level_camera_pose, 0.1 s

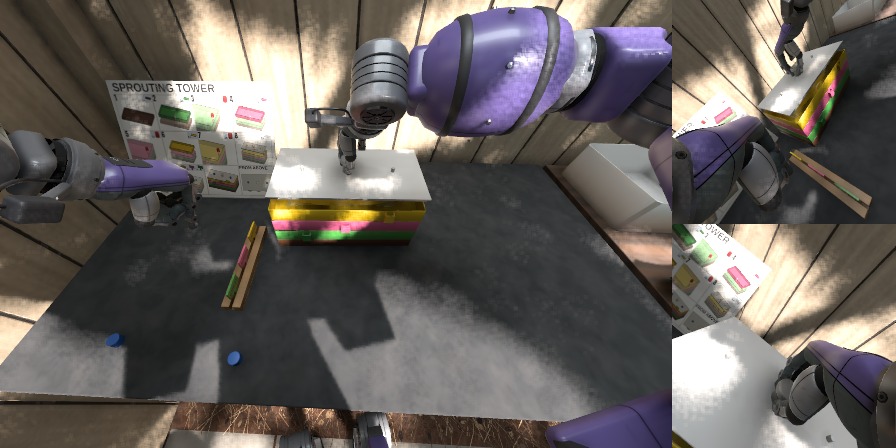R 26 296 404, -1 100 3, -9 -3 100, 14, tips 15 32 123, 24 61 125, 6 61 125, -10 43 55. L -242 288 235, -2 100 -2, -50 -3 -86, 0, tips 21 -44 80, 18 -47 124, 6 -44 74, -10 -41 67. Base. Camera 479, 0 78 63, 100 0 0
R506574351499600503491497600014t500500500i500500500m500500500r500500500 L439572309498600498450497414000t500500500i500500500m500500500r500500500 B500500500

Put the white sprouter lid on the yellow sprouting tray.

R506574350500600503491497600000t501516495i498491497m500491496 Li500499501
